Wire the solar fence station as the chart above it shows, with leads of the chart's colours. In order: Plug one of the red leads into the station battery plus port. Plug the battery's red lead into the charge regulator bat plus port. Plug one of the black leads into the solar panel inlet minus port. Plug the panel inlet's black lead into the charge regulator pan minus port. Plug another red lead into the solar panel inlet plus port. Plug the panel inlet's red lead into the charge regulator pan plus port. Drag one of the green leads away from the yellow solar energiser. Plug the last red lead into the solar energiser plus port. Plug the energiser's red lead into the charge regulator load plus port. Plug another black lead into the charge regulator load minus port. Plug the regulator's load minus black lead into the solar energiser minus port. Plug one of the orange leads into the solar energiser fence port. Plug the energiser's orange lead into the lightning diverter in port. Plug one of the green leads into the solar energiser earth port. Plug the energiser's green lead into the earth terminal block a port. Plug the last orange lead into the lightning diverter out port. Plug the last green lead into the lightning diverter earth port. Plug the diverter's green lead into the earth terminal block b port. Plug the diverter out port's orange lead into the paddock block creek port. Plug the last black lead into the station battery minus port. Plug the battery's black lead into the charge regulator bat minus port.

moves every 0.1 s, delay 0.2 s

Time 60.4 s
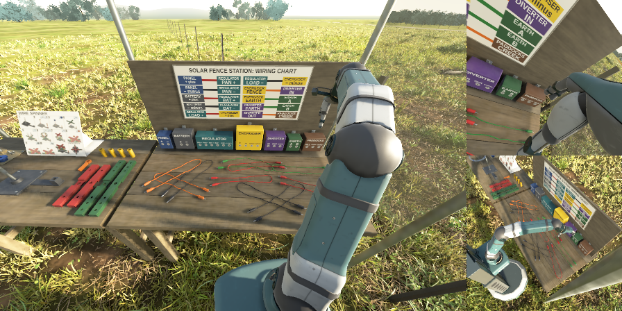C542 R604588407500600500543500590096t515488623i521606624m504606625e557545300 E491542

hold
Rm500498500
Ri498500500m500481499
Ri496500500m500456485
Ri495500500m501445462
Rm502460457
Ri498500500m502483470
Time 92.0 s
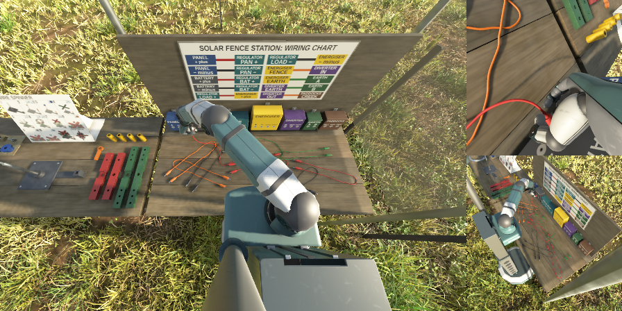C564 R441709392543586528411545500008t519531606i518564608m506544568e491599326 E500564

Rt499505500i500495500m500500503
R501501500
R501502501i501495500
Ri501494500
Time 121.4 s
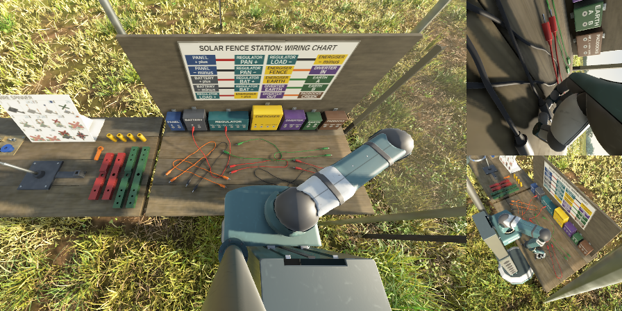C564 R621726302554581478537500593000t517536604i519558607m507544565e619602306 E500564

R482467542493484507500t502510495i503485491m500501498
R473465547492481508500t501507498i502489494m500501498
R465465546491480508500t502509496i503486492
R459465543491480508500t502512494i504484490
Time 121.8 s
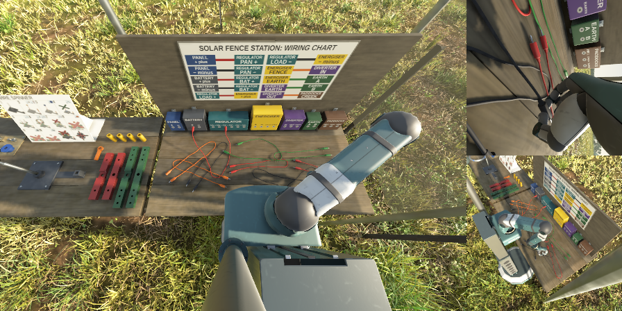C564 R618717312552583481525507597000t517536604i519558607m507545562e610586312 E500564

R454465539490479507500t502515492i504483488m500500501
R450466535490479506500t502517490i504481486
R447467532490479506500t503519489i505479484
R445469530491479505500
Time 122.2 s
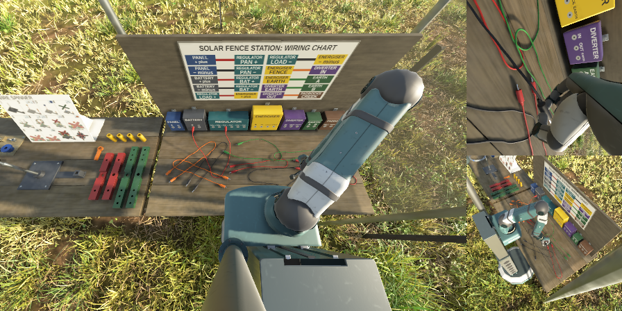C564 R602702329548586484494521598001t518535605i519557607m507545562e587561317 E500564

R443471531492478503500
R443475533493478502500
R443480538495479502500
R445487542497481501500
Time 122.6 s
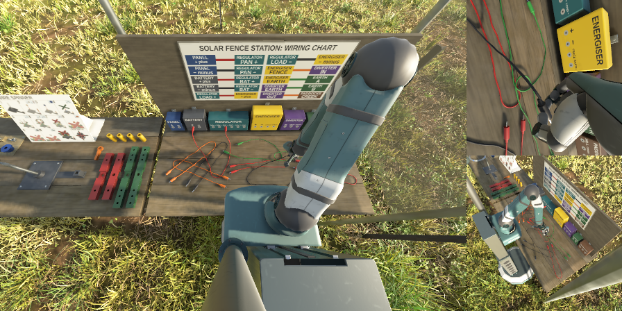C564 R581689342548587488464532588001t518535604i519557607m507545562e565546312 E500564

R445491546499482500500
R444495545501483500500
R442496543502484500500
R441497540503485500500
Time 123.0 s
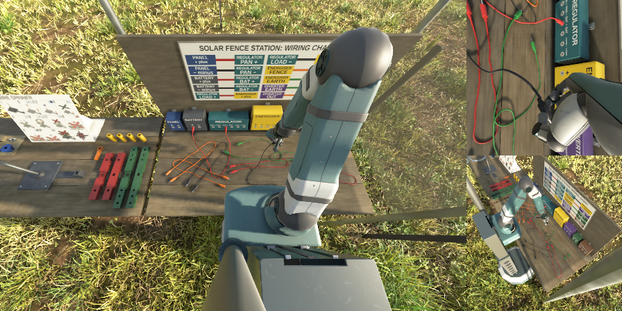C564 R560683359549587497441536572001t518535605i519557607m507545562e551543311 E500564

R439497536503485500500
R437498533504486501500
R435499529504486501500
R433500526504487501500
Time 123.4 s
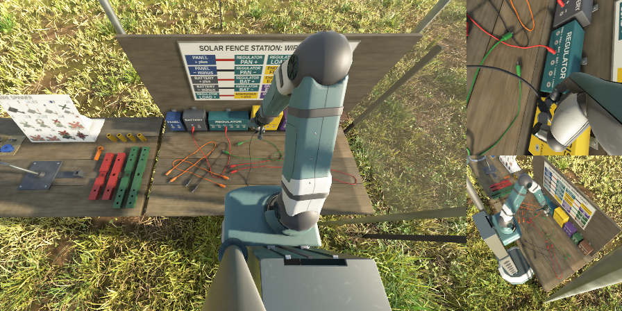C564 R538681376549587510426535558001t518535605i519557607m507545562e540547316 E500564

R432500523503487501500
R432501519504487501500t502518490
R431503515504487501500
R430503512504488502500
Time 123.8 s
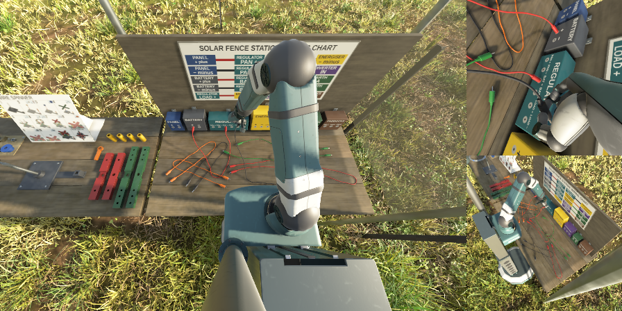C564 R512680388545586523416532544001t518535605i519557607m507545562e528552319 E500564

R430504509504488502500
R430505505504488502500
R430507502504489502500
R431508499503489502500
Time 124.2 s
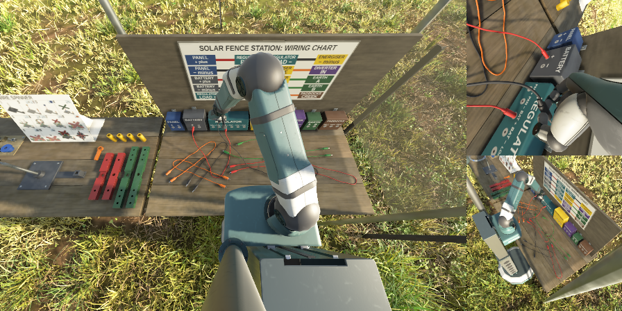C564 R484681395539585535409529530001t517535605i519557607m507545562e516559321 E500564

R431511496503489502500
R432513494504489503500
R433517492504490503500
R435521491503490503500
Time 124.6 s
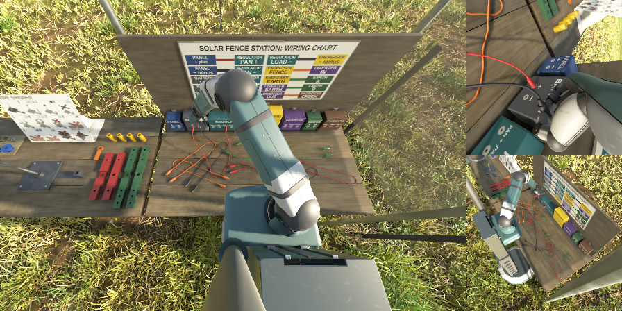C564 R456684396531584544405526516001t517535605i519557607m507545562e504568321 E500564

R439529492503491503500
R445539494503493503500
R460544498502495502500
R478543503502498502500
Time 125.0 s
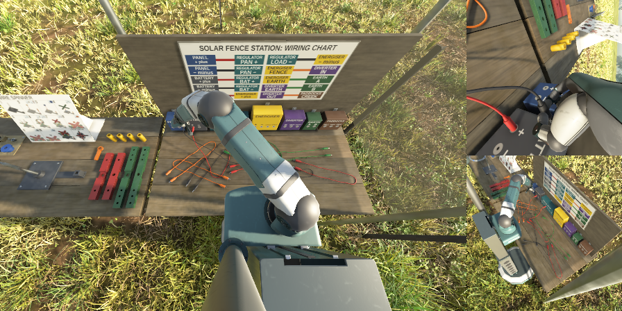C564 R429693393522583552403523504001t517535605i519557607m507545562e491583321 E500564

R492532505
R498517502
Rt503516492i505480484
Rt502512495i504483487m500500499
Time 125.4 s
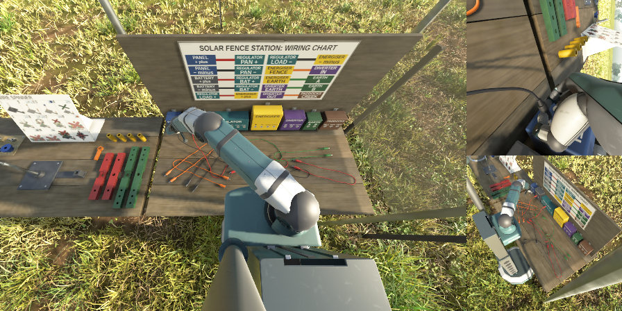C564 R418709394518582554402521500001t517535605i519557607m507545562e486602321 E500564

Rt501508497i503486490m500501498
Rt501505499i502489492
Rm499500500
Rm500499501
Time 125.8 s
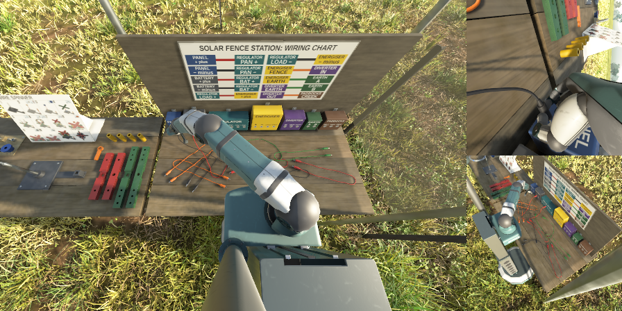C564 R417710394517582554402520500002t517535605i519557607m507546562e485603322 E500564

Rt502507497i495492495
hold
hold
hold
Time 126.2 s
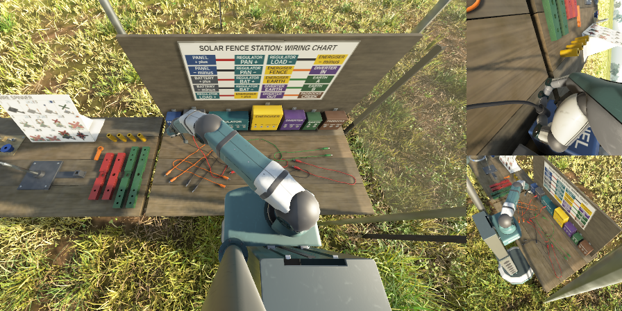C564 R417710394517582554402520500002t516534607i525555606m506545562e485603322 E500564

hold
hold
hold
R501499502499505504500
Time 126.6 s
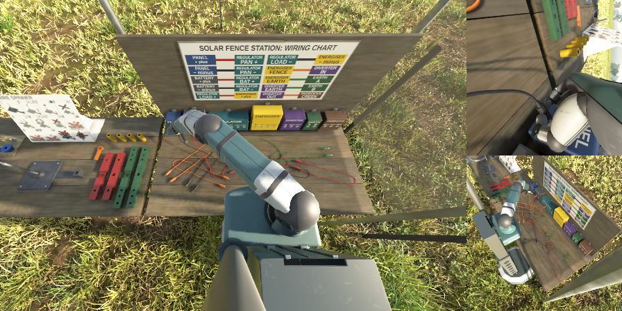C564 R417710394517582554402520500003t517533607i519556607m507545562e485603322 E500564

R501499505499509508500
R501500507499507507500t502508496m500500501
R501500508
R500498508500501500500
